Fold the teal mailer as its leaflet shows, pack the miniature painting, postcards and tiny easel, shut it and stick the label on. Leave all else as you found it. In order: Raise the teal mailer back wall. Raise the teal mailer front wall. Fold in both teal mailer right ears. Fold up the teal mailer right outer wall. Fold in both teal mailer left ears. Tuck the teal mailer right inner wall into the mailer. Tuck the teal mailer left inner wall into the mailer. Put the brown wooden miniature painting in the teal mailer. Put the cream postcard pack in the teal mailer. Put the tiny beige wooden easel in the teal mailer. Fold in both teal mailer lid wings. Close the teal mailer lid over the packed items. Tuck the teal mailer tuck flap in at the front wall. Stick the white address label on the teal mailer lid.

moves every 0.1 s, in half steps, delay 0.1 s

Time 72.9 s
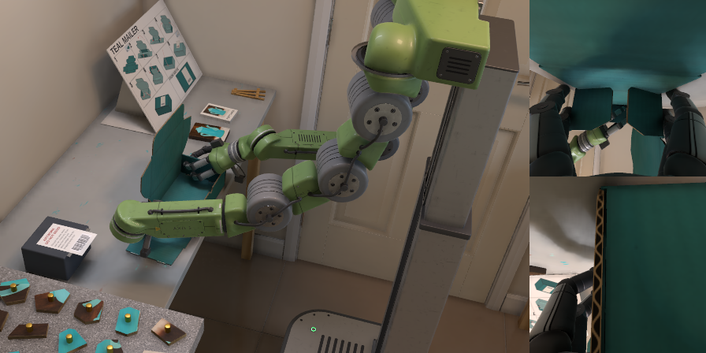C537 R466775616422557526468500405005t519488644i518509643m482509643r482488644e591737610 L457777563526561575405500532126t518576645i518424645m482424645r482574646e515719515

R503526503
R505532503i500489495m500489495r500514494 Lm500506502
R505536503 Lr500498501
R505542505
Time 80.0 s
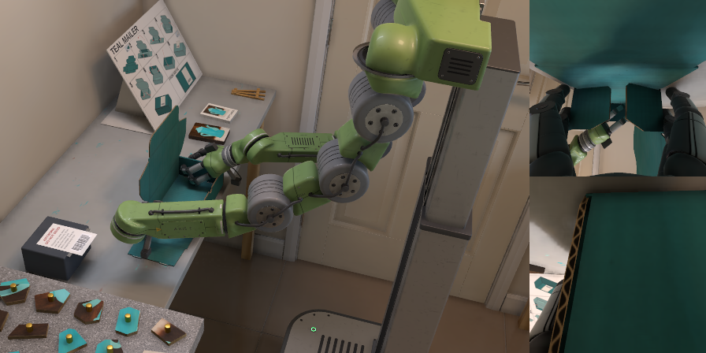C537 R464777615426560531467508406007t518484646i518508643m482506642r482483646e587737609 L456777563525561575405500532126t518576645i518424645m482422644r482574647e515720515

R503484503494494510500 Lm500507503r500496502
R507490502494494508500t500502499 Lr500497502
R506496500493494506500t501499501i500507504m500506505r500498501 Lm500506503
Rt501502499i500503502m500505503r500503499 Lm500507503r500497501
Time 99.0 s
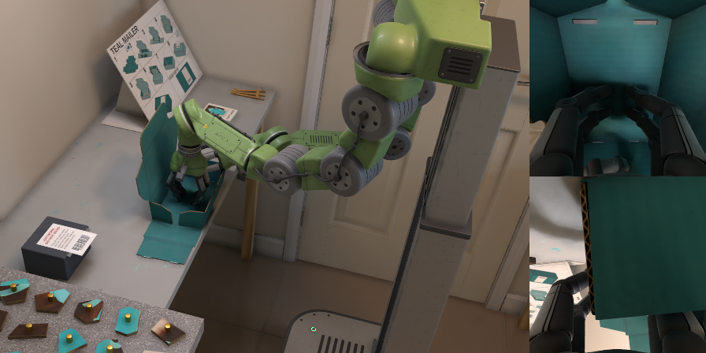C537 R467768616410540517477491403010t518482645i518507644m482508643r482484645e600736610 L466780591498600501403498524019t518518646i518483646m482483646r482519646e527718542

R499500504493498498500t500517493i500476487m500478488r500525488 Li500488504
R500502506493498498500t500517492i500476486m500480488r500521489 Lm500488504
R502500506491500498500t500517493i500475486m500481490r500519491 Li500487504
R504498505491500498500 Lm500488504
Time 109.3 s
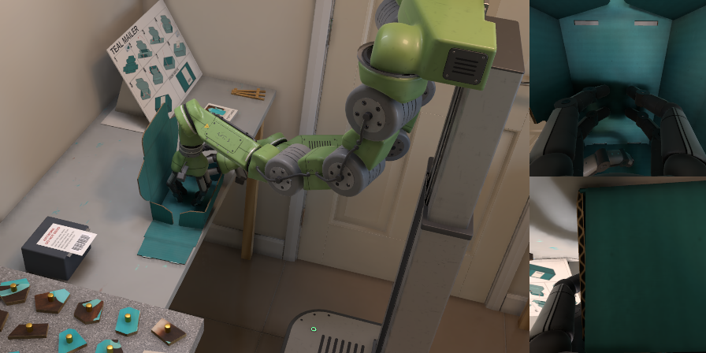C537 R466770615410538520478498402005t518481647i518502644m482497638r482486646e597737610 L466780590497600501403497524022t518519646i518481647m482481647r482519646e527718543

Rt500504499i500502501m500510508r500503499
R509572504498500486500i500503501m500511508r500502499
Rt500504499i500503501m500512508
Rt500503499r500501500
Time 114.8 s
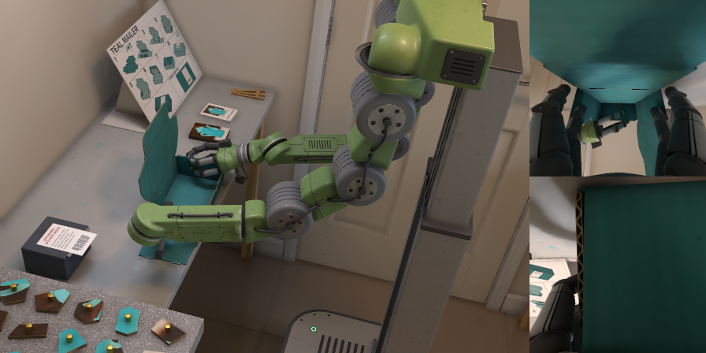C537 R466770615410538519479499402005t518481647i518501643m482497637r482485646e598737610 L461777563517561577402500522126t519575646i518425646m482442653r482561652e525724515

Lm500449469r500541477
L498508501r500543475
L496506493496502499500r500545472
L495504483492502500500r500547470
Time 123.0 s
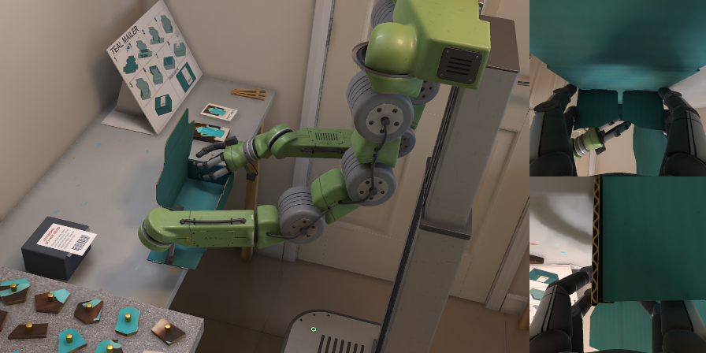C537 R473769613415550519478500402035t518473647i518524646m482518645r482477646e602735611 L468777558518562577403500522118t517567649i518433648m482430648r482578644e533726513

Rm500505501 Lm500505501r500494502
L502498499t501501500i500502501m500504501r500495502
hold
R502500499
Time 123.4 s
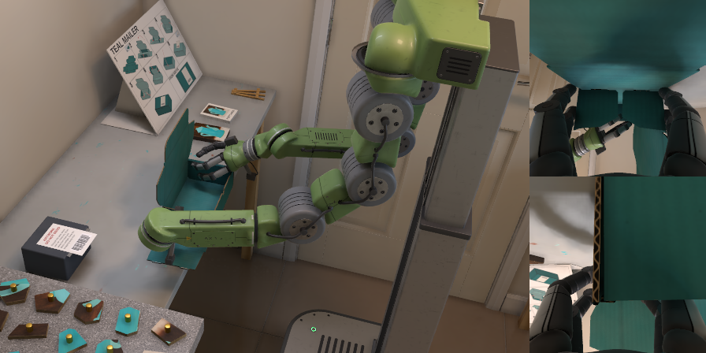C537 R473769613416550519478500402034t518475647i518525646m482524646r482475646e602735611 L468777558518562577403500522119t517567648i518432648m482430648r482578644e533726513

hold
Rt500501500m500499500r500501500
R501504502499500498500t500503499i500497499m500496499r500504499 L500502500t501502499i500501500m500503501
R497510503498500494500t500501500i500500501m500500501r500501500 Lt501505499i500497499m500499500r500495502
R493516504498500492500i500500501m500500501r500501500 L501504502t501512495i500489495m500491496r500501499
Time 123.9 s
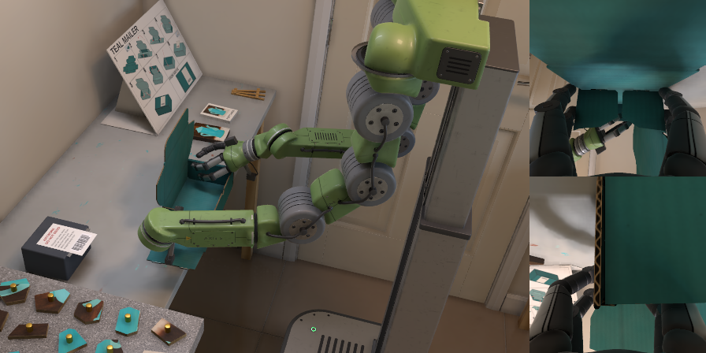C537 R473770613417552519478500402031t518477646i518524646m482523646r482477646e601735611 L468777558518562577403500522121t517568648i518431648m482429647r482578644e533726513

R491518505498500492500t500505499i500494499m500494499r500507499 L499506504498500501500t501507498i500494498m500496499r500496502
R495516504498500494500t500503500i500496500m500496500r500503500 L499506504t501512495i500491496m500492496r500502500
R498510501499500496500t500506500i500494500m500495500r500505500 L501502504498500499500t501504498i500500501m500500501r500497502
R500506500t500503501m500496501r500503501 L501498496496500499500t501508495i500495497m500496497r500503498
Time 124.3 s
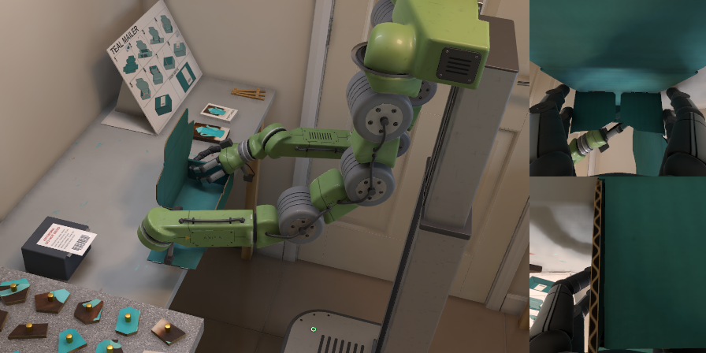C537 R471774613419555518478500402025t518480646i518520646m482520646r482481646e599735611 L467778559517562576403500522126t518579644i518423645m482423645r482579644e533726514

Rt500504500i500496500m500495500 L500494485494500502500t501502499i500501500m500501500r500498500
R502502501t500504500i500495500m500495500r500504500 L496490472490500503500t500503498i500496498m500496498r500503498
Rt500505500i500495500m500494500r500505500 L494486462487500506500t500497502i500499500m500499500r500501500
R502504499t500504500i500495500m500495500r500505500 L494486458483498507500
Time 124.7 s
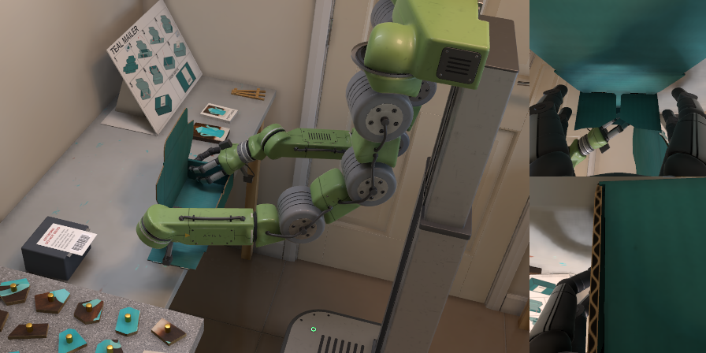C537 R471775614419556518478500402015t518485646i518516647m482515647r482485647e598735611 L466777555516567572403500522126t519583642i518421644m482420644r482579644e533725513

R502508499t500505500i500495500m500495500r500505500 L494488456481498505500t500495503i500503501m500503501
R502514501t500499500i500495500m500494500r500505500 L493488458479496506500m500503501r500498501
R502522501t500499500i500495500m500499500r500500499 L491490461477494506500t500494503i500510504m500509504r500491504
R504528501t500505498i500495498m500493497r500506497 L492492463475490507500t500497502i500503502m500503502r500495503
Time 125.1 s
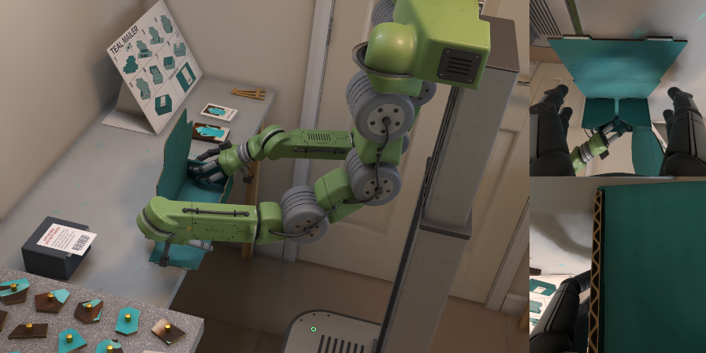C537 R471775613419556518478500402008t518487647i518511647m482511648r482488647e598735611 L465775545511578562402498520126t519578645i518423645m482423644r482579644e534724512

R505532503t500511496i500488494m500486493r500515494 L492492463475488507500t500495502i500504502m500504502r500494502
R504534505t500517493i500481490m500479489r500523490 L497494466475486507500t500492500i500505500m500505500r500495500
Ri500481490m500479489r500522489 L501494466475486507500t500490500i500507500m500507500r500494500
R505532505 L506494469475486507500t500492500i500510500m500510500r500491500
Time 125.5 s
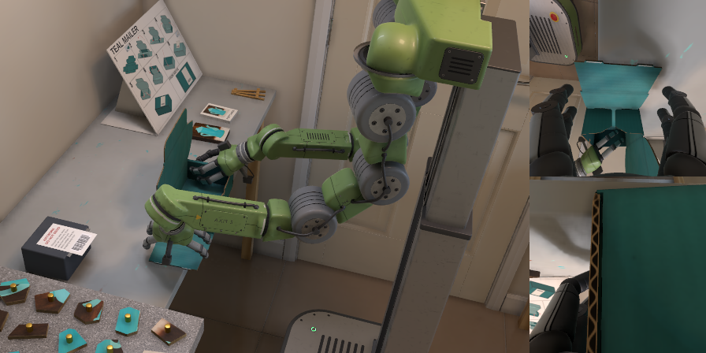C537 R471776613420558517479500402004t518488647i518508646m482509646r482489646e597735610 L464773535500589545401495509120t519567647i518432647m482431647r482569647e540725513

L507494473477486506500t500497500i500505500m500505500r500494500
L510500476477486506500t500494500i500504500m500504500r500491500
Rr500521490 L512506482479488506500t500492500i500505500m500505500r500495500
L513510486479488508500t500492500i500510500m500510500r500491500
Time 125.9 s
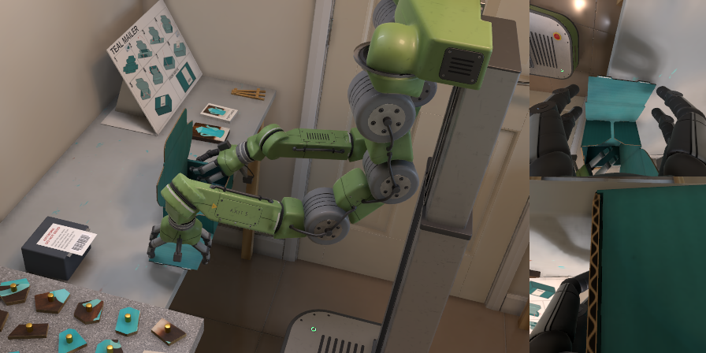C537 R471776613420558517479500402004t518488647i518508646m482509646r482489646e597736610 L466773529491595529400491500105t519559647i518438647m482438647r482560647e547726514

L513516488479488508500t500493500i500510500m500511500r500495500
L514522490479488506500t500494500i500510500m500510500r500491500
L514524490479488506500t500494500i500504500m500504500r500495500
L510520493483490507500t500494500i500504500m500504500r500496500
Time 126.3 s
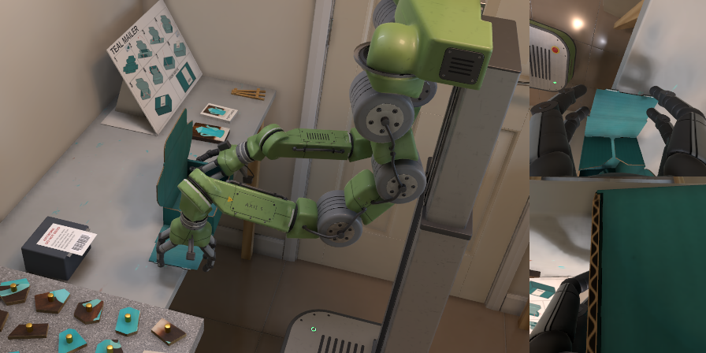C537 R471776613420558517479500402004t518488647i518508646m482509646r482489646e597736610 L469776526484598515401485494087t519552647i518449647m482449647r482552647e553728515

L507516496489492505500t500495500i500504500m500504500r500496500
L501508498493496504500t499500500r500496500
L500506500t500499500i500503500r500496500
Lt500502500r500499500
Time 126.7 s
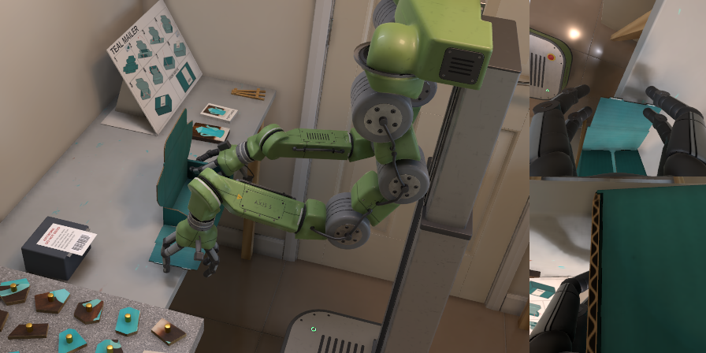C537 R471776613420558517479500402004t518488647i518508646m482509646r482489646e597736610 L471779525480598506402481490079t518548647i518453647m482453647r482547647e558729515

Lt500496500i500509500m500509500r500492500
L498500501t500498500i500501500m500501500r500499500
Lt500495500i500507500m500507500r500492500
L498500501t500501500i500496500m500496500r500503500
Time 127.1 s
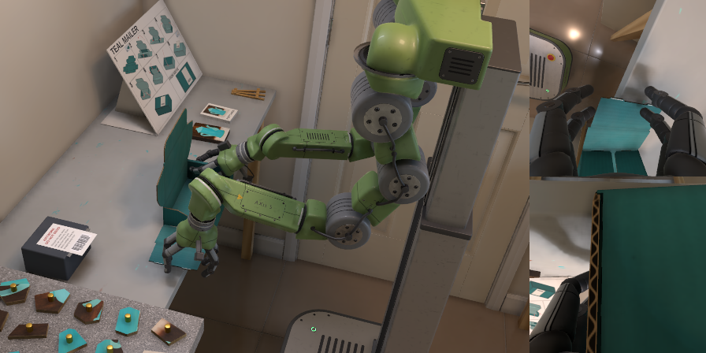C537 R471776613420558517479500402004t518488647i518508646m482509646r482489646e597736610 L471779525480598506402481491072t518546647i518457647m482457647r482544647e558729515

L500498500t500501500
L502498499
hold
hold
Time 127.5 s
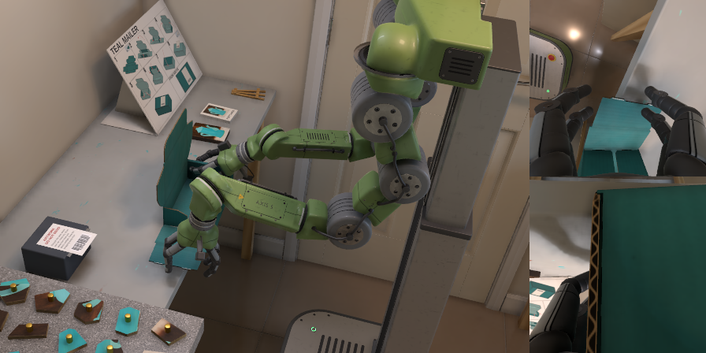C537 R471776613420558517479500402004t518488647i518508646m482509646r482489646e597736610 L471779525480598506402481491076t518546647i518454647m482454647r482546647e559729515

L502514499502494508500t500499500i500501500m500501500r500499500
L508526498505490517500t500497500i500505500m500505500r500495500
L510526499506492521500t500498500i500502500m500502500r500498500
L502518501506494521500t500496500i500505500m500505500r500495500
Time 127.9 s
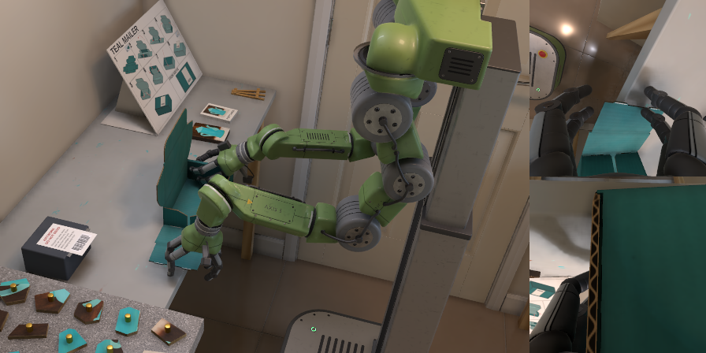C537 R471776613420558517479500402004t518488647i518508646m482509646r482489646e597736610 L472782524472596508405473486072t518544647i518456647m482456647r482544647e564730514

L488510503505498519500t500499500i500500499m500500499r500500499
L476506505506500515500
L476502503507500510500i500499500m500499500r500501500
L484498500508500506500t500500499
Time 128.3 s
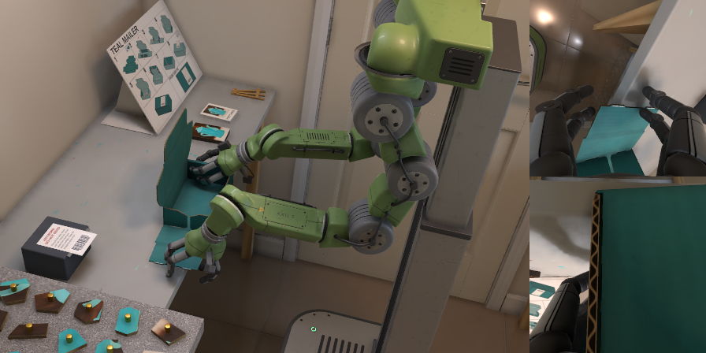C537 R471776613420558517479500402004t518488647i518508646m482509646r482489646e597736610 L469784525460591511409462483069t518543647i518458646m482457646r482542646e571732514

L493490498515500502500t500499499m500501500
L498482494522498498500t500498500i500502500m500502500r500498500
L500480492526498495500t500496501i500507500m500507500r500493500
L497480490527496492500t500492500i500513499m500513499r500487499
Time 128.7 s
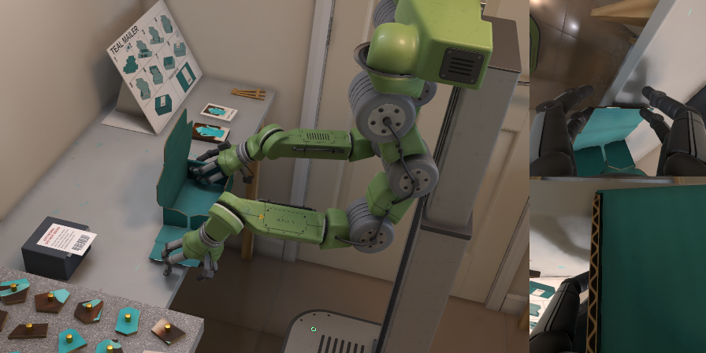C537 R471776613420558517479500402004t518488647i518508646m482509646r482489646e597736610 L469781524459588523410464477067t518541646i518458647m482458646r482542647e571732515

L499482490530492489500t500488498i500518497m500519497r500482497
L501482489531488485500t500492498i500512498m500513498r500489498
L503480495532486481500t500503501i500494501m500496501r500506501
L502478501533484478500t500505501i500491502m500492502r500509502
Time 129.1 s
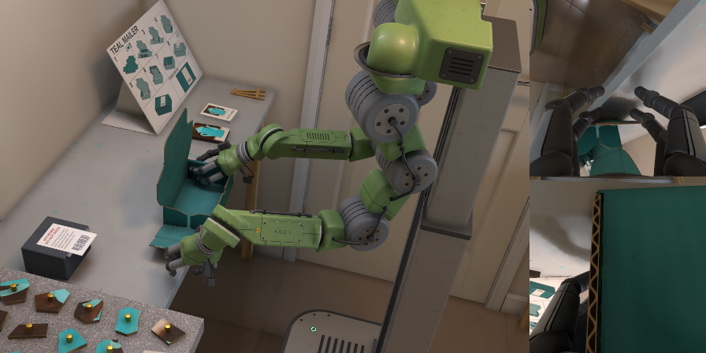C537 R471776613420558517479500402004t518488646i518508646m482509646r482489646e597736610 L470776523464584540409478464041t518531645i518474645m482472645r482526645e567731515

L504478505533484476500t500504501m500491502
L505480511530482473500t500500501i500498500r500502500
L502482516527480470500t500499500
L501484518524480468500t500499500m500501500r500499500
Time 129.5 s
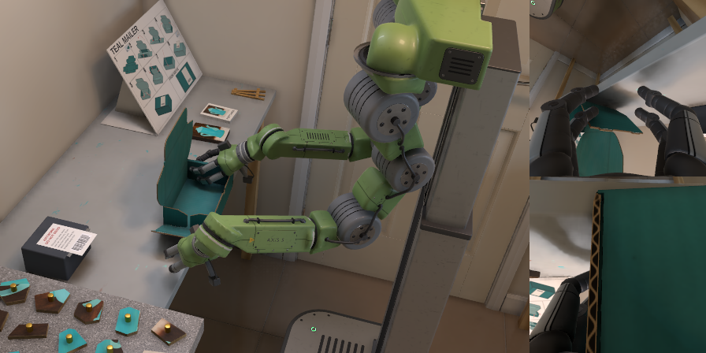C537 R471776613420558517479499402004t518488646i518508646m482509646r482489646e597736610 L471771525474578556415509448054t518535647i518465646m482461647r482535646e560728514

L495484520522480467500t500496499i500505499m500507498r500494499
L491486525521478465500t500493499i500511499m500513498r500489499
L485488529519478466500t500501500i500500501m500503499r500501500
L484490533515480465500t500503501i500496501m500498501r500504501
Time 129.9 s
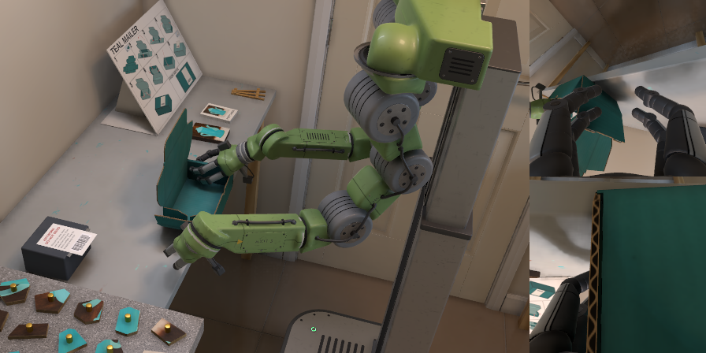C537 R471776613420558517479500402004t518488647i518508646m482509646r482489646e597736610 L471768529482575564427534440043t518530646i518471646m482470646r482528646e556726512

L484490538513480463500
L482488540511478464500m500496501
L477486544507480467500m500497500
L468484550504482470500t500501500i500498500m500496500r500502500
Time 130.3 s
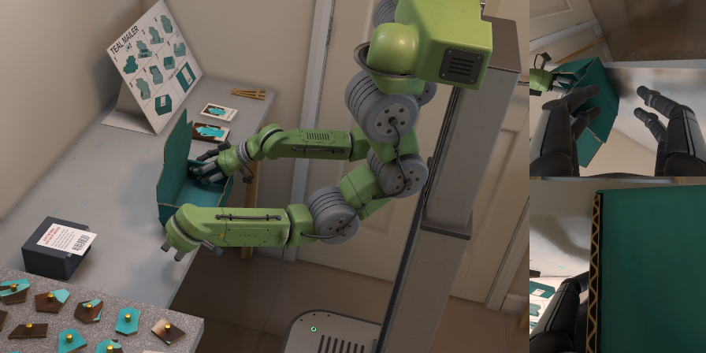C537 R471776613420558517479500402004t518488647i518508646m482509646r482489646e597736610 L468765538492572569450557435053t518534647i518466647m482466647r482534647e549723511

L462486550503484472500m500496500
L461488546501486475500m500496500r500502500
L467492536501490481500t500501500
L475496523501494487500
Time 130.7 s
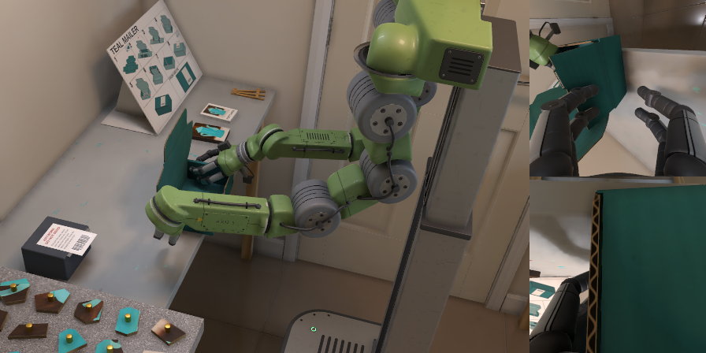C537 R471776613420558517479500402004t518488647i518508646m482509646r482489646e597736610 L460761548499572570471567431055t518535647i518465647m482463647r482535647e537719512

L487500512
hold
hold
Lm500499500
hold
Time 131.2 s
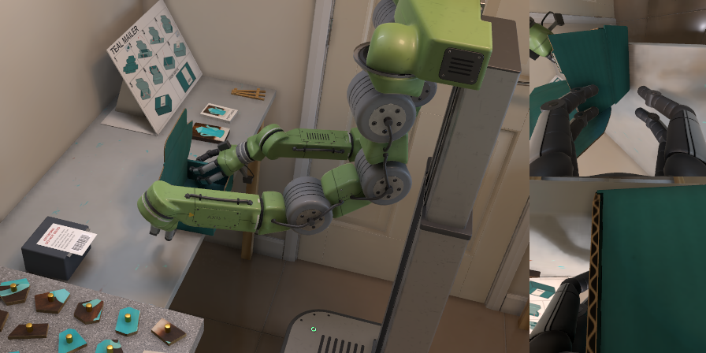C537 R471776613420558517479500402004t518488647i518508646m482509646r482489646e597736610 L458761550500571570473567431055t518536647i518464647m482463647r482536647e535718512

hold
Lm500500501
L499504502
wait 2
Lm500500499
hold
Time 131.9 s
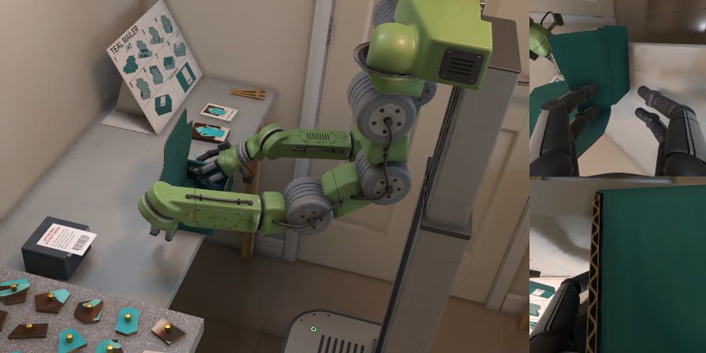C537 R471776613420558517479500402004t518488647i518508646m482509646r482489646e597736610 L458762550500571570473567431055t518536647i518464647m482463647r482536647e535718512

Rt501523487i500472482m500469481r500532481 L501502510496496495500
Rt501530481i500462472m500460471r500541471 L506502528495490489500
Rt501531481m500460470 L509502541494488487500i500499500
Ri500462472r500541471 L509502545491490490500m500501500
